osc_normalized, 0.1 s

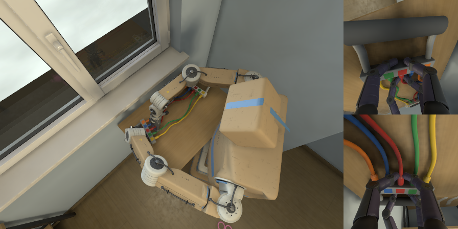R 478 -7 24, 14 17 -98, -76 65 1, 5, tips 0 -11 145, 0 11 146. L 521 46 21, 2 -35 -94, 74 -62 25, 12, tips 0 15 146, 0 -14 146. Base. Camera 229 285 1061, 15 -37 -92, -94 -33 -2

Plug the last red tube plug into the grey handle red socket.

[0.005, 0.005, 0.001, 0.000, 0.000, 0.000, 1.00, 0.000, 0.023, -0.026, 0.000, -0.025, -0.041, -0.004, -0.003, -0.002, 0.000, 0.000, 0.000, 0.80, 0.000, 0.000, 0.000, 0.000, 0.000, 0.000, 0.000, 0.000, 0.000]
